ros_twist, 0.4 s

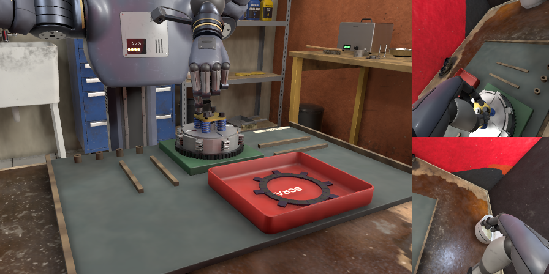R 461 -345 297, 0 0 -100, 92 -39 0, 96, tips 15 -12 123, 21 106 124, 4 106 125, -13 107 122, -28 104 102. L 434 27 112, 0 0 -100, -93 38 0, 6, tips 15 -32 125, 16 -61 125, 6 -44 74, -10 -40 66, -21 -39 60. Camera 1061 -232 268, -87 38 -31, 40 92 2

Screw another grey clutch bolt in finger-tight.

right_twist: {linear: {x: 0.000, y: 0.000, z: 0.000}, angular: {x: 0.00, y: 0.00, z: 0.00}}
right_gripper: {position: 0.096}
right_thumb: {thumb_x: 0.000, thumb_y: 0.000, thumb_z: 0.000}
right_index: {index_x: 0.000, index_y: 0.000, index_z: 0.000}
right_middle: {middle_x: 0.000, middle_y: 0.000, middle_z: 0.000}
right_ring: {ring_x: 0.000, ring_y: 0.000, ring_z: 0.000}
right_little: {little_x: 0.000, little_y: 0.000, little_z: 0.000}
left_twist: {linear: {x: 0.001, y: 0.000, z: -0.002}, angular: {x: 0.00, y: 0.00, z: 2.07}}
left_gripper: {position: 0.006}
left_thumb: {thumb_x: 0.000, thumb_y: 0.000, thumb_z: 0.000}
left_index: {index_x: 0.000, index_y: 0.000, index_z: 0.000}
left_middle: {middle_x: 0.000, middle_y: 0.000, middle_z: 0.000}
left_ring: {ring_x: 0.000, ring_y: 0.000, ring_z: 0.000}
left_little: {little_x: 0.000, little_y: 0.000, little_z: 0.000}
